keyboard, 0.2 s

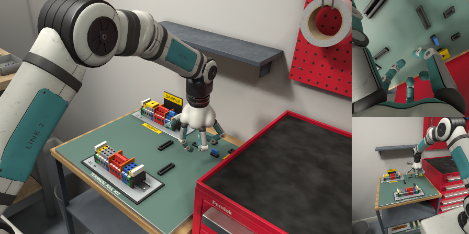R 80 567 801, 3 100 3, 74 0 -67, 102, tips 0 -123 124, 19 -6 147, 16 22 108, -16 22 108, -19 -7 147. Base. Camera 650, 1 50 86, 100 -3 0

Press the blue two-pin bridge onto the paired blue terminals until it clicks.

> d37 f8 w24 x1
